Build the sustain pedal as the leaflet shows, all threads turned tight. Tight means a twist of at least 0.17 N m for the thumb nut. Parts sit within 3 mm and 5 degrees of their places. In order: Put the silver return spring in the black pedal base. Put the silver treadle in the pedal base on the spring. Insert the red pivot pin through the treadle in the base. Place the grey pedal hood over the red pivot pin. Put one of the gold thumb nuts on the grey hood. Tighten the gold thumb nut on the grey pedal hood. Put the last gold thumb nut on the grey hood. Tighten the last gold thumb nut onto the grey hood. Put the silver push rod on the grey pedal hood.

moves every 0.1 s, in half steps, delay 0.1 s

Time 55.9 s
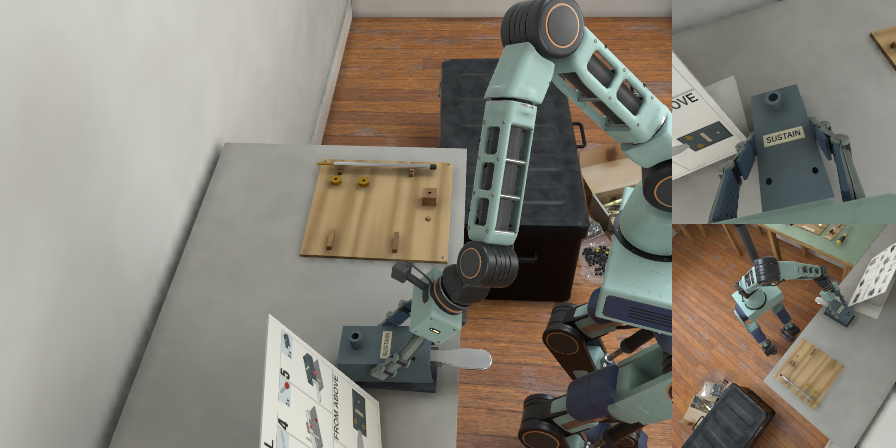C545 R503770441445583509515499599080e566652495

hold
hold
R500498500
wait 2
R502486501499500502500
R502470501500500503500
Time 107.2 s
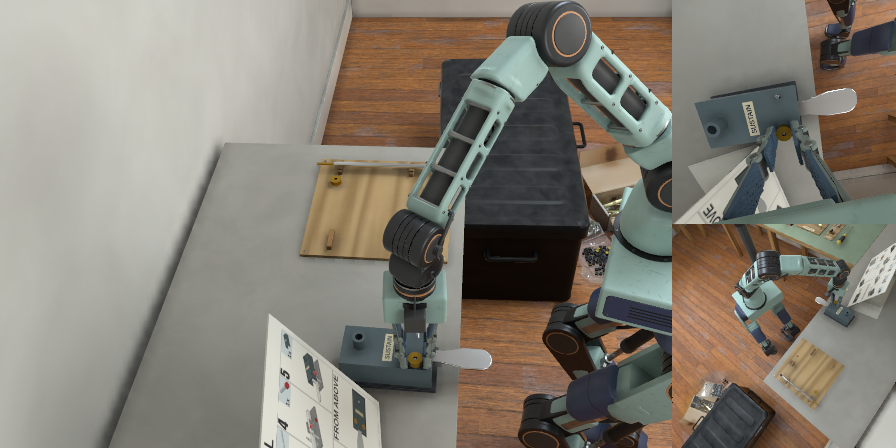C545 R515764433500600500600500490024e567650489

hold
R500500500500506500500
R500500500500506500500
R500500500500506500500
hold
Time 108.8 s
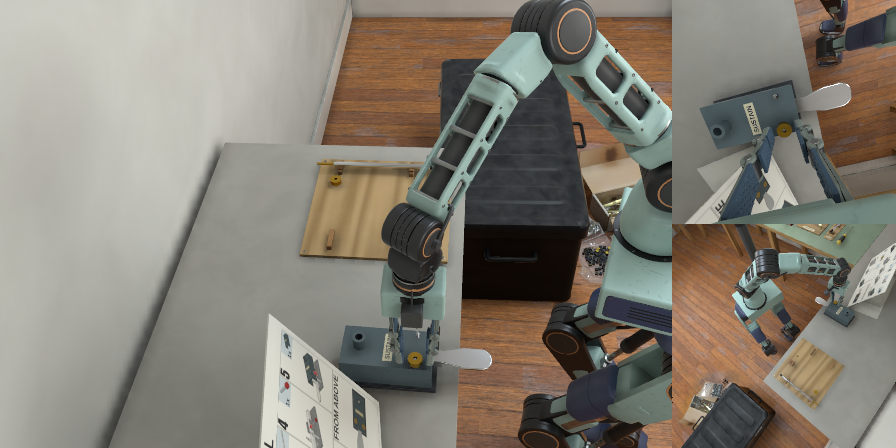C545 R515759433500600500599500485036e571647489

R490442541500492500500
R484448562500490500500e523488542
R481454582500488500500e517496559
R475462595501486498500e511504570
R474472602501484498500e510506564
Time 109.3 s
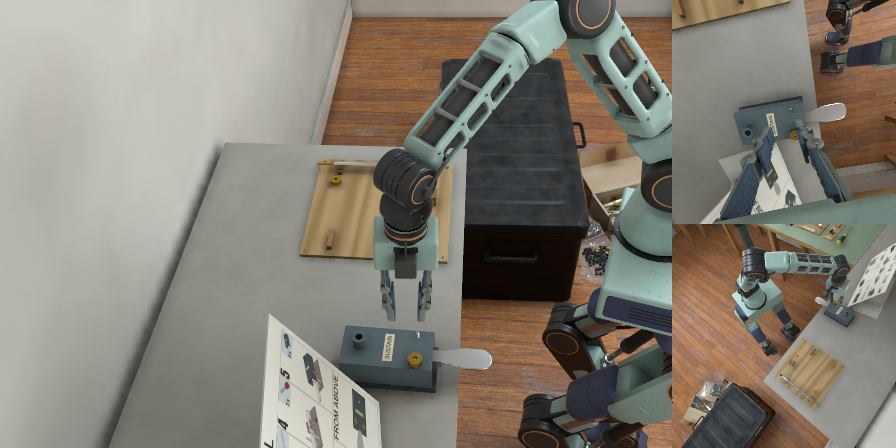C545 R511744449500600500600500495036e577644502

R475480605501484498500e513504554
R474486602502482501500e515504545
R473490604502482501500
R473494604503482500500
R473496604501482498500
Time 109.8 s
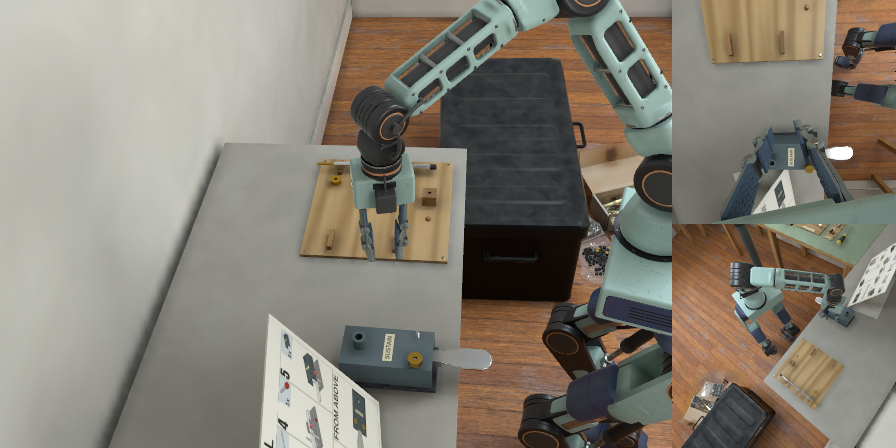C545 R503739478500600500599500511036e581646516

R473500604500480500500
R473504607502480501500
R475506605502482501500
R474508602502482501500
R473510607502480501500
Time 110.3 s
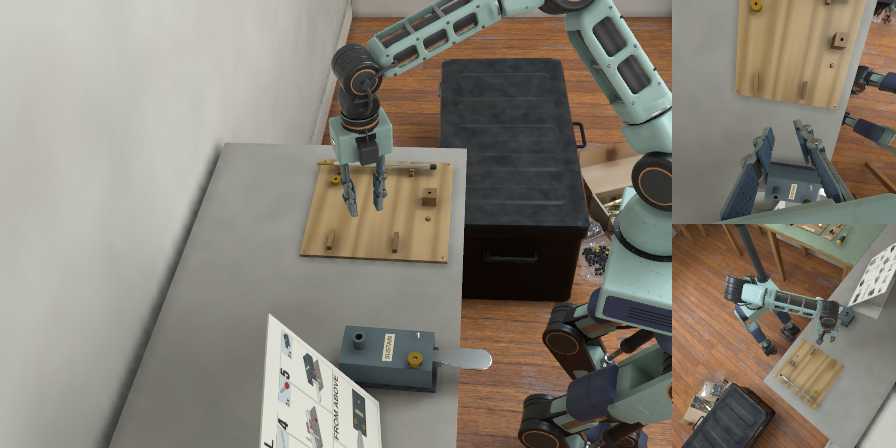C545 R496740506500600499596500529036e580652528

R473514604502480501500
R474518602503482500500
R474522602503482500500
R474526602502482501500
R474530600500484503500
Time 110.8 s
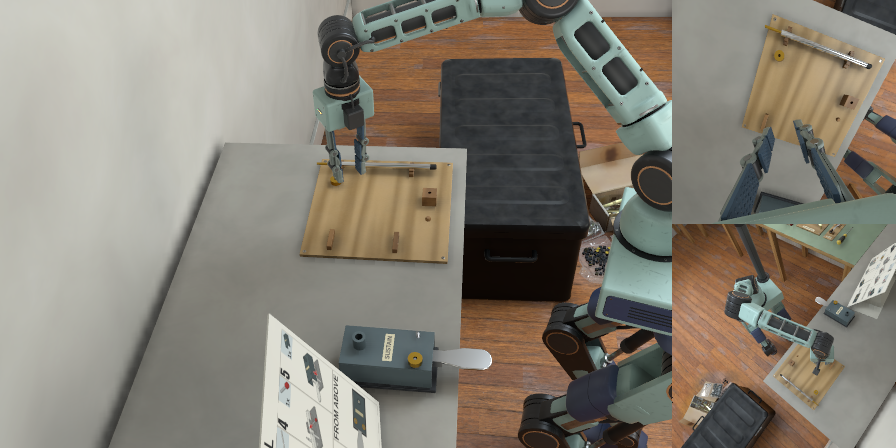C545 R488746538500600499588500548036e576664538

R475538598502486501500
R475548592502486501500
R479556578502488501500
R485558560502490501500
R488552537502492501500
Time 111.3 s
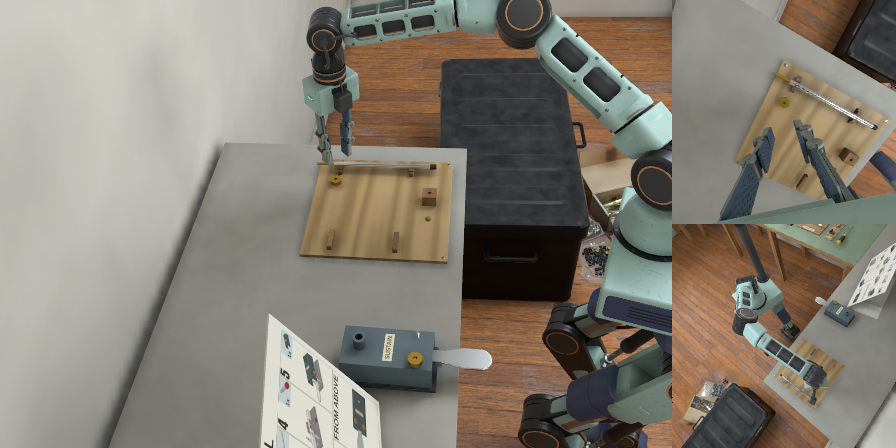C545 R482758559500600499582500558036e569680545

R492542519502494501500
R497524507
hold
hold
hold
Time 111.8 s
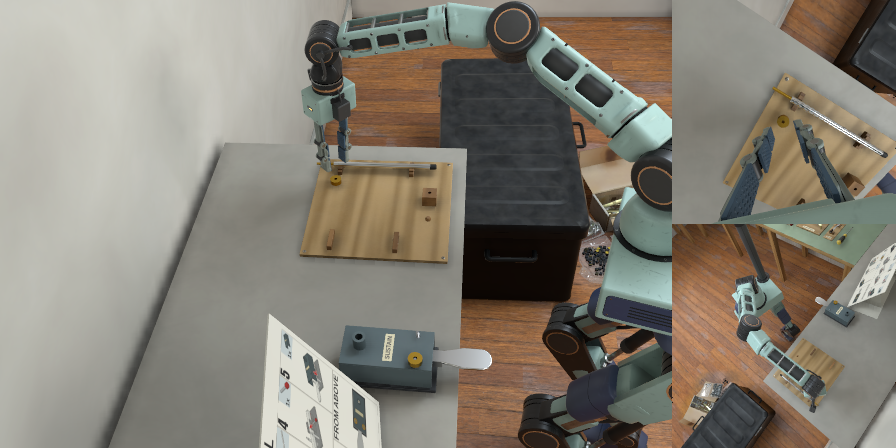C545 R481765563500600499579501561036e567683546

hold
R498518499
R498538499
R498550499501500498500
R498548499
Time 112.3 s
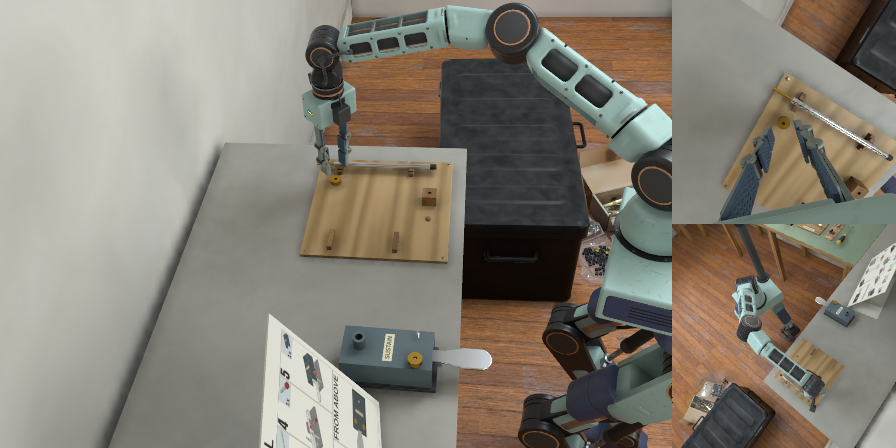C545 R481772563500600500580500561036e567686546

R498542499
R499532502
R500516500
hold
hold
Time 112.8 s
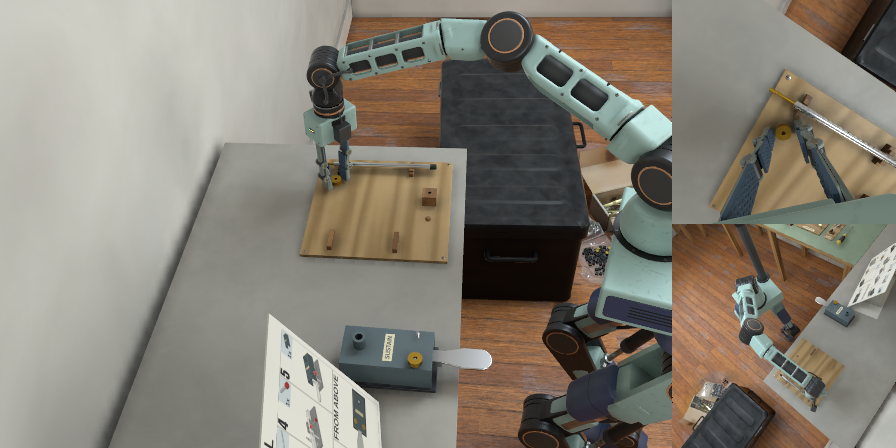C545 R481779563500600500579500561036e566689547

R500498500500500500482
R500500500
hold
hold
hold
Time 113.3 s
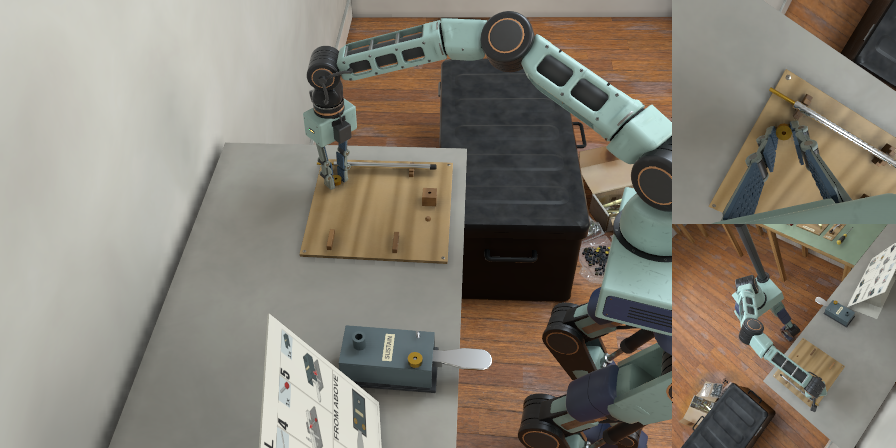C545 R481779563500600500579500561024e566689547

hold
R500480500500500500492
R503460497500498500500
R504440488500492500500
R509434476500484500500
R517432457500478500500
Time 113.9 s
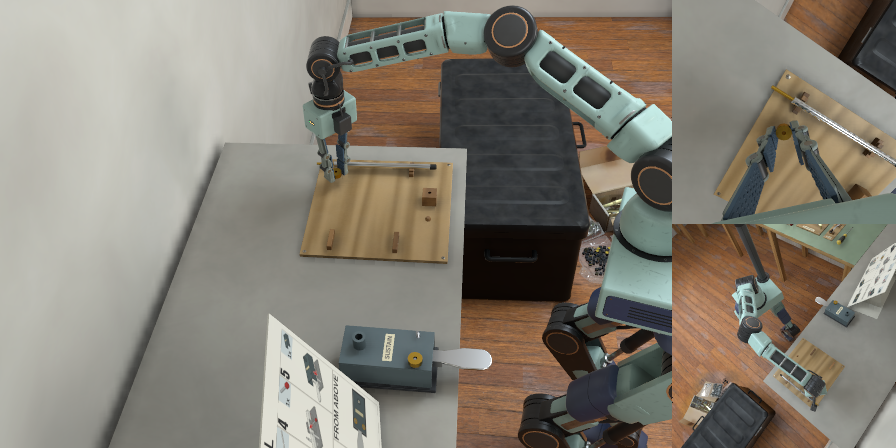C545 R481769561500600500577500564024e568683546

R526436439500474500500
R528442423500470500500e535448495
R532450415500466497500
R534458409500464497500
R534464407498462499500
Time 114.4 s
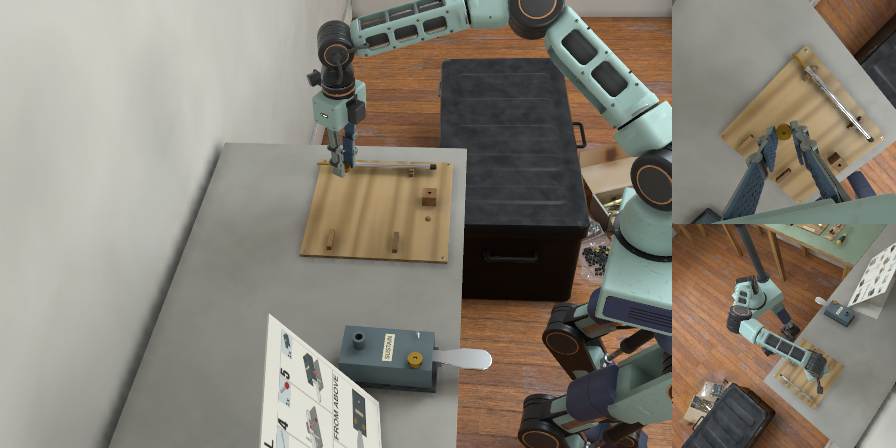C545 R489753542500600501556500583024e578668543

R536468404498458499500
R538472402498458499500
R536478401500458497500
R535482402500456497500
R533486401498456499500
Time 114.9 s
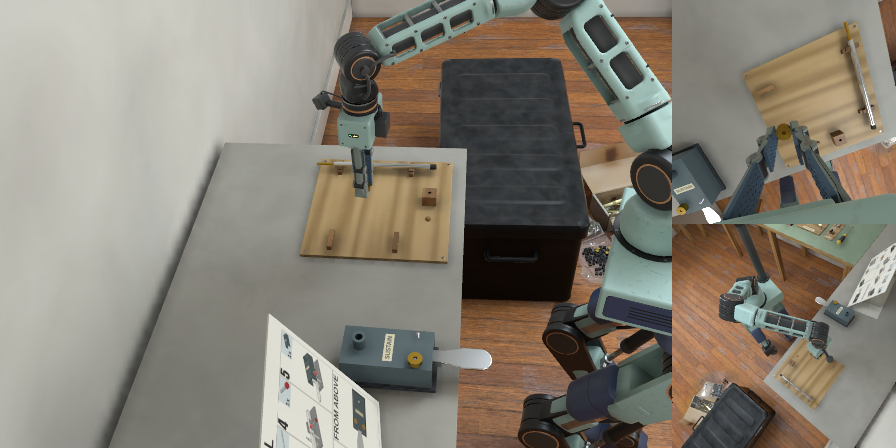C545 R500745513500600501516499599024e583658538

R534486399498456499500
R536490401498458499500
R535496402500458500500e493494487
R534500399500458500500
R534502399498460499500
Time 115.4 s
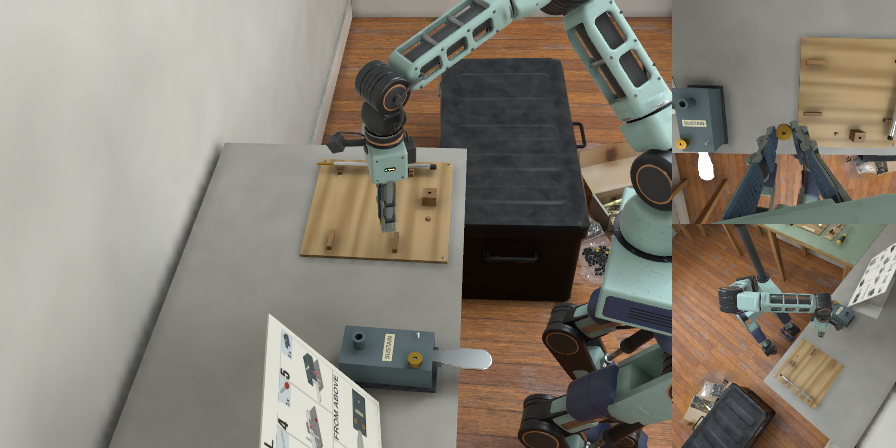C545 R509743486499600501475499597024e582654533

R533508398498460499500
R530514401498462499500
R528522404498466499500
R527530409498468499500
R520540421500474500500
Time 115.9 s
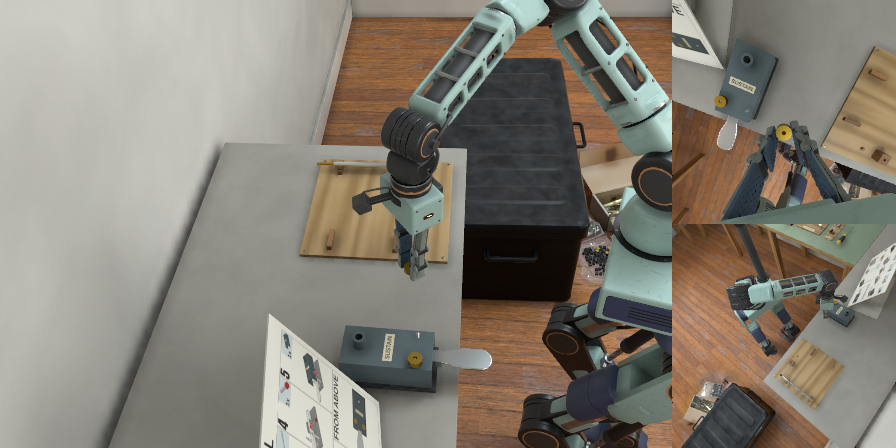C545 R518747459500600500443500582024e573656525

R512548438499478502500
R504546460497484500500
R500538477498490499500
R499520492500494500500
R500506497
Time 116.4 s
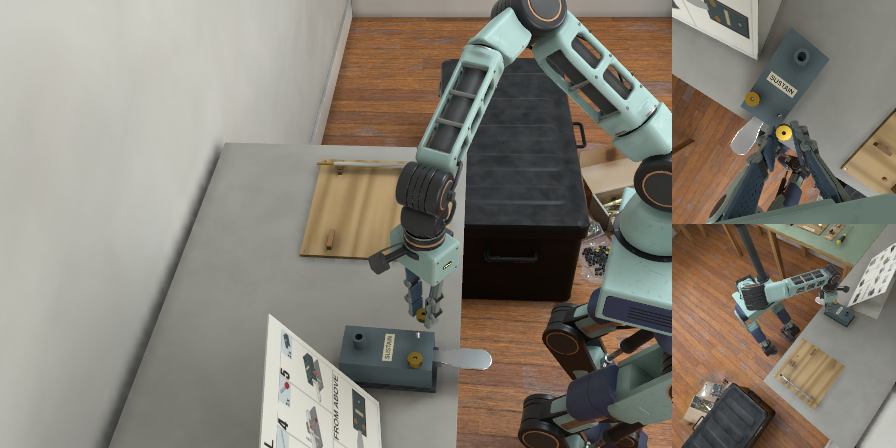C545 R520758449500600500432500574024e565660519

hold
hold
hold
R497500497
R492502494
R491504492
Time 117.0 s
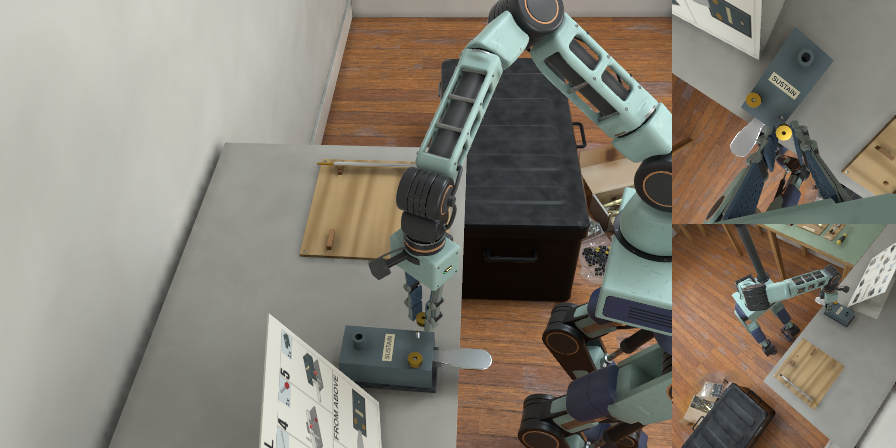C545 R519758448500600500432500574024e565661519

R491502492
R492502494
R492506494
R494508495
R497508497
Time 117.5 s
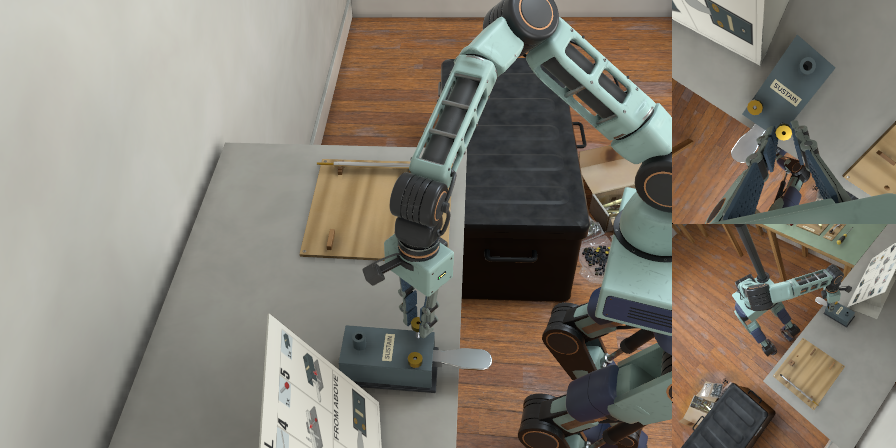C545 R517760447500600500432500574024e562662517

R500510500
R500512500
R500512500
R500512500
R500510500
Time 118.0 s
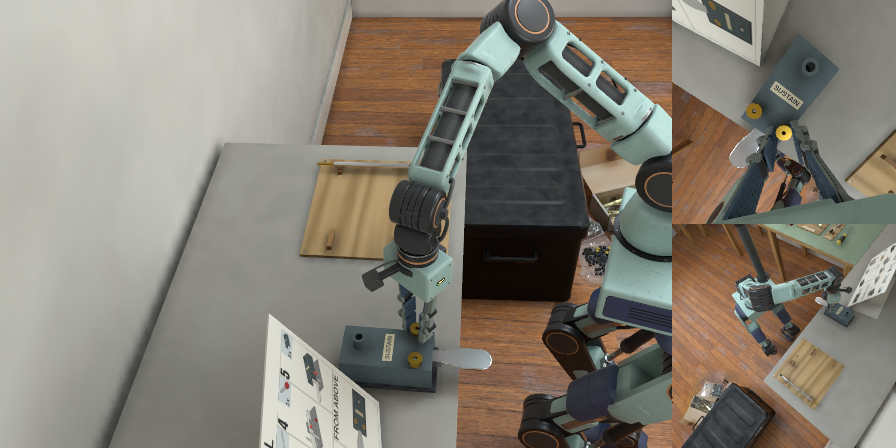C545 R517762446500600500432500574024e562663517

R499506502
R500500500
hold
hold
hold
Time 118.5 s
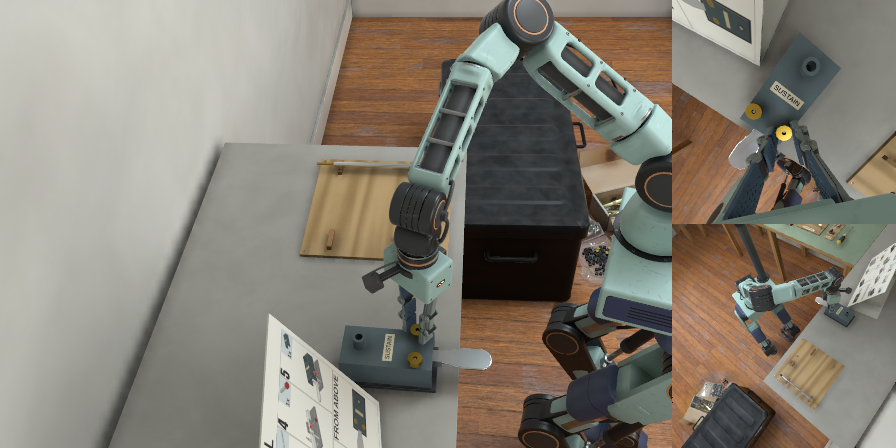C545 R517763446500600500432500574024e562663517

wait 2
R499500502499546502490
R499500502497594500500
R500500500498610499500
R500500500500612500500
R500500500500610500500
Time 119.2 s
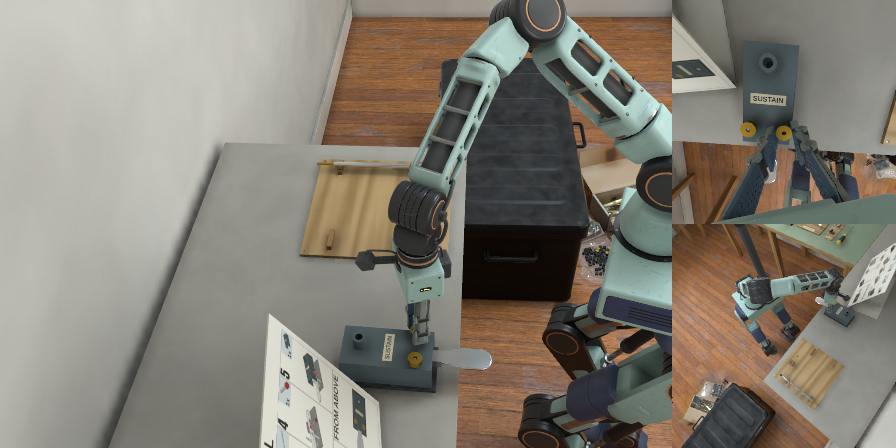C545 R517763446500600500503500600024e566656511

R500500500500608500500
R500500500499610502500e518474468
R500500500499612502500
R498500499497610500500
R498500499497610500500
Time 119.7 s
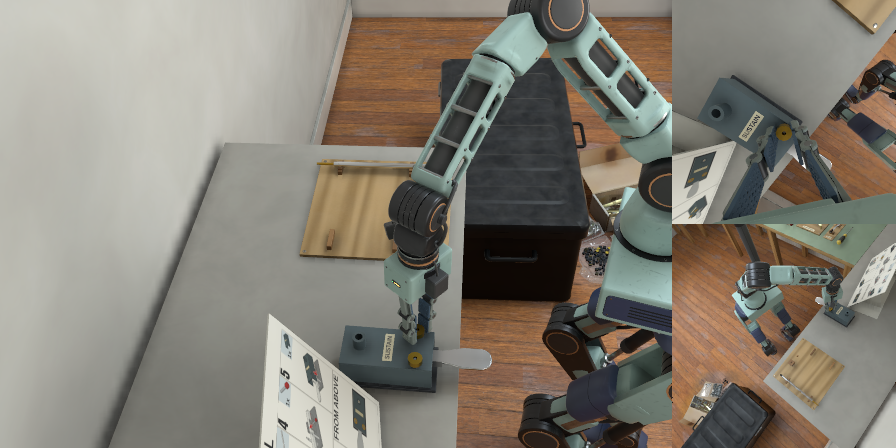C545 R517763447500600500592500539024e571649501

R498500499499608502500
R498500499500594500510
R498500499500518500507
R500500500500436500500
R502500501502396501500
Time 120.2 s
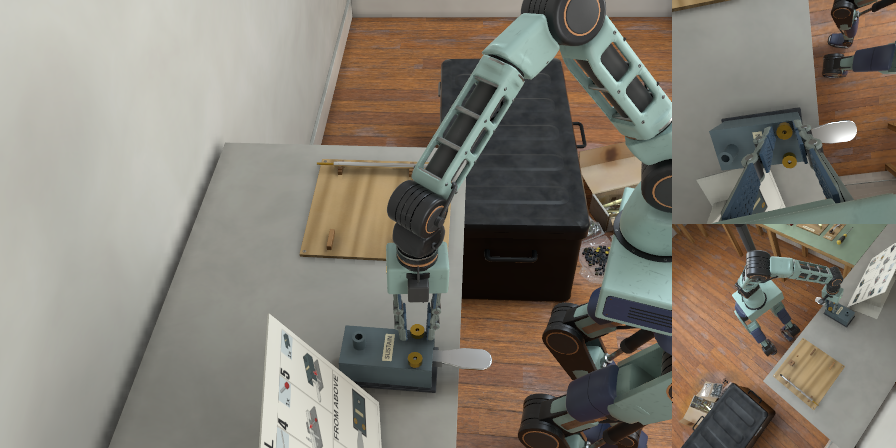C545 R517763446500600500599500514031e572647498

R500500500502390501500
R500500500503388500500
R500500503503390500500e477530541
R500500500500390500500
R500500500500390500500
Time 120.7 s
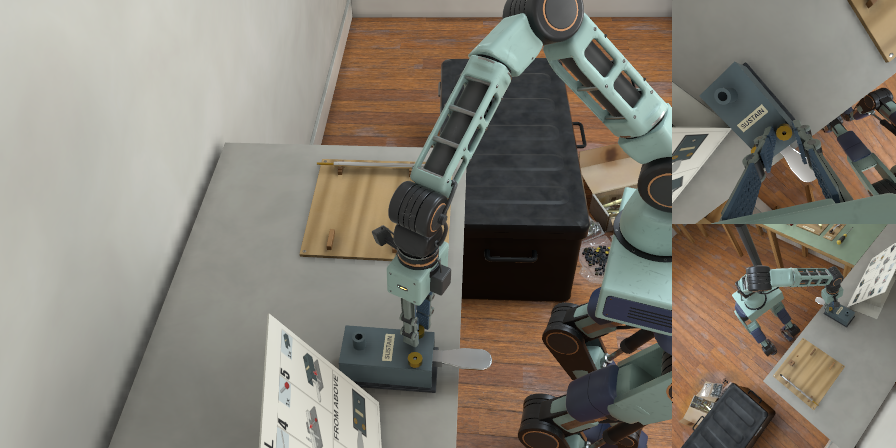C545 R517763446500600500537500593031e567653508

R500502500502392501500
R500502500503388500500
R499500502503390500500
R499500502500390500500
R502500501500390500500
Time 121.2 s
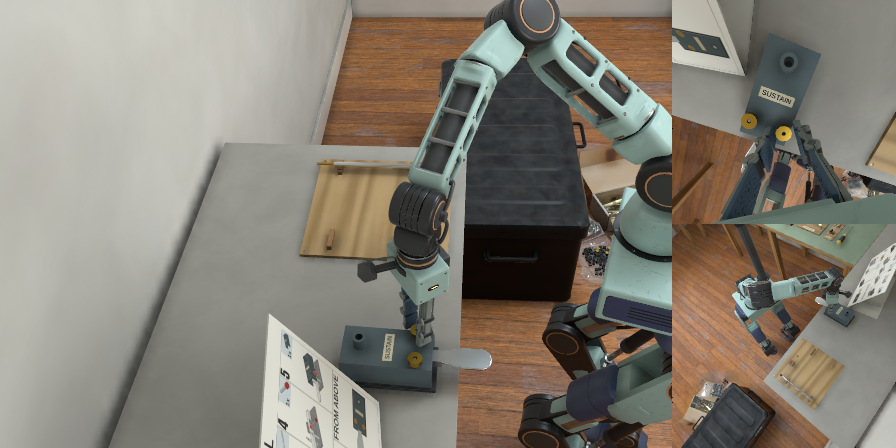C545 R517763446500600500439500579031e562662516

R500500500503388500500e480542528
R500502500503392500500
R500502500503390500500
R502500501502388501500
R500500500500392500500
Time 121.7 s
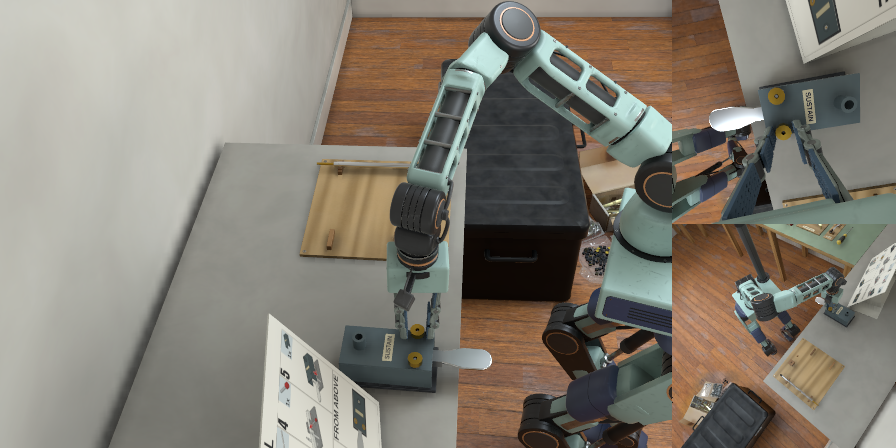C545 R517763446499600500403499475031e558672523

R500500500501392498500e483540517
R500500500503390500500
R500502500503388500500
R500502500503390500500
R500500500500390500500e488538511
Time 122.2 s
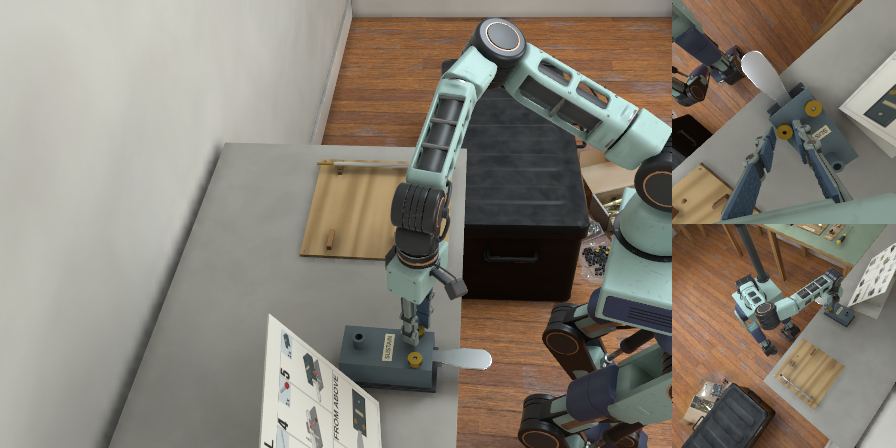C545 R517763446500600500463500407031e554682526

R500500500500392500500
R499500502503392500500
R500500500503404500486e489528501
R500500500500482500500
R500502500500564500500
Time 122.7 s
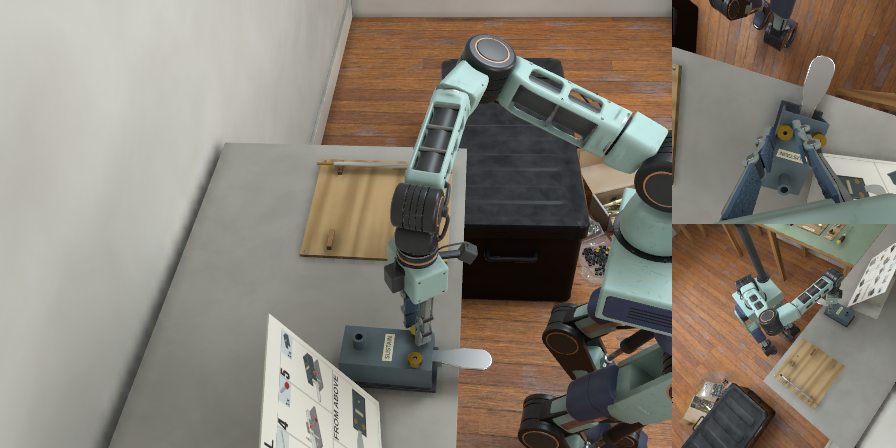C545 R517763446500600500529500404023e552689528

R499500502500604500500
R499500502499614502500e509470495
R499500502499614502492
R499500502500614500500
R497500503498614499500
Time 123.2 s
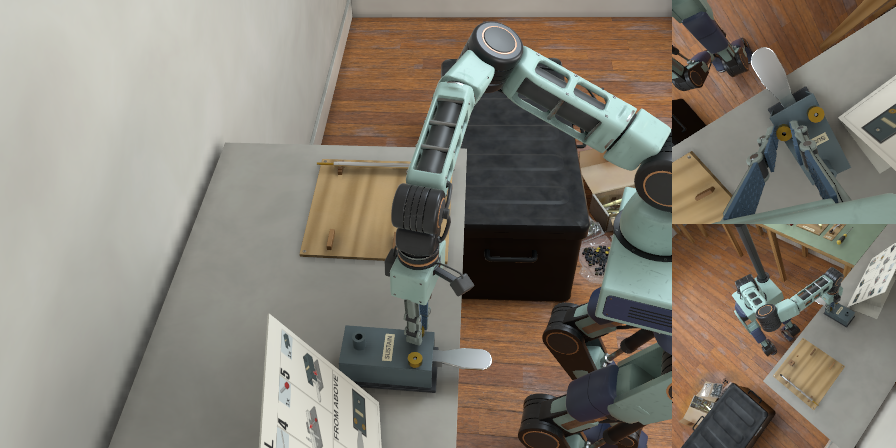C545 R517763446500600500432500426023e554680525

R497500503497612500500e515466491
R499500502499614502500
R499500502500614500500
R499500502500612500504e517462483
R499500502499612502500
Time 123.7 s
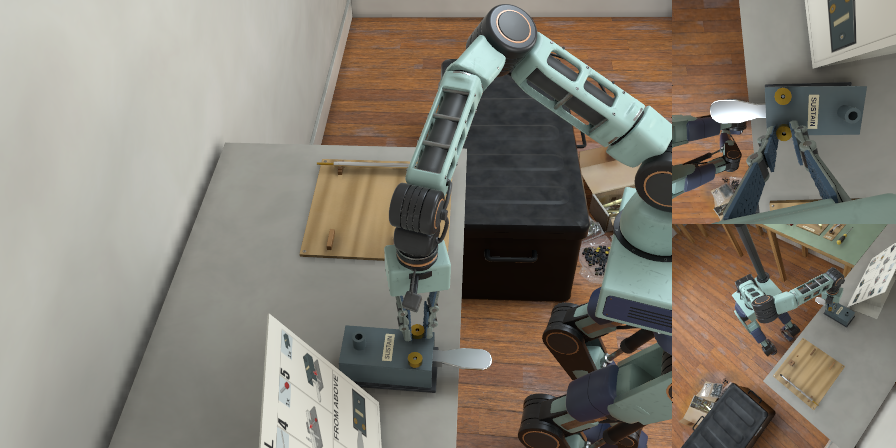C545 R517763446500600500401500512023e558671522

R499500502499612502500
R499500502500612500500
R499500502500610500500e518464474
R500500500500610500500
R500500500500612500500
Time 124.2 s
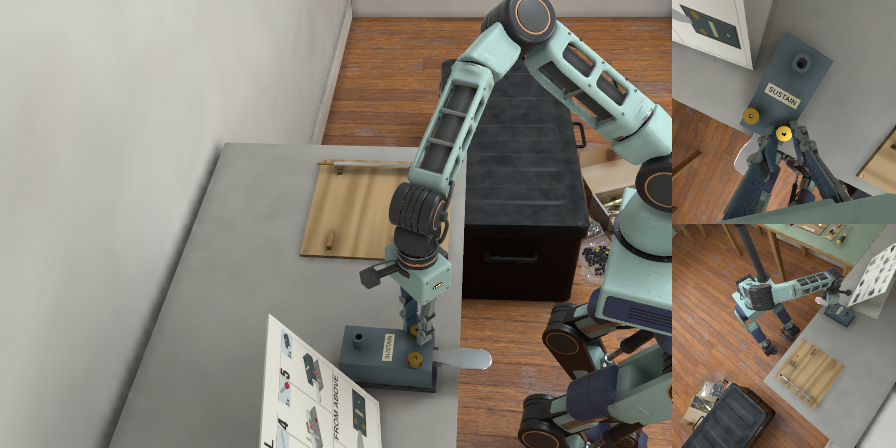C545 R517763446500600500471500596023e563661515

R500500500499612502500
R500500500497610500500
R500500500498610499500
R500500500498610499500e518474468
R501500498500612500500
